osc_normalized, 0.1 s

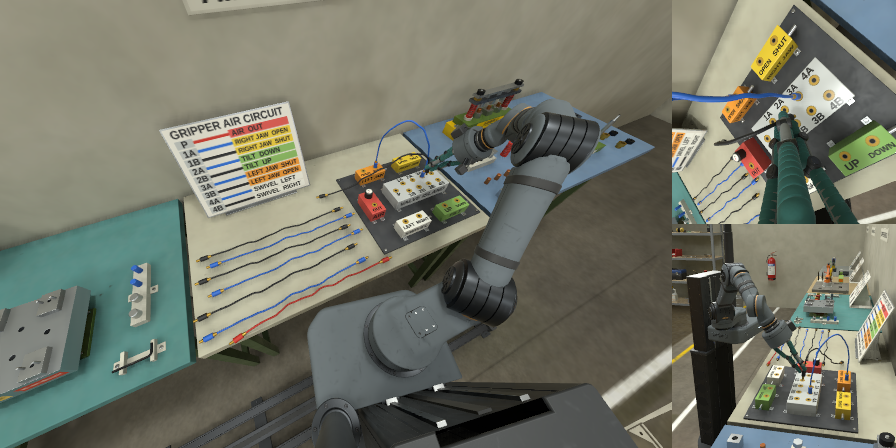R 574 -338 151, 50 25 -83, 17 -97 -19, 11. Base. Head -13 55. Camera 10 153 715, 56 -13 -82, -22 -98 0

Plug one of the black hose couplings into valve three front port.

[-0.015, -0.045, -0.054, 0.068, -0.038, -0.040, 1.00, 0.000, 0.000, 0.000, 0.000, 0.000]
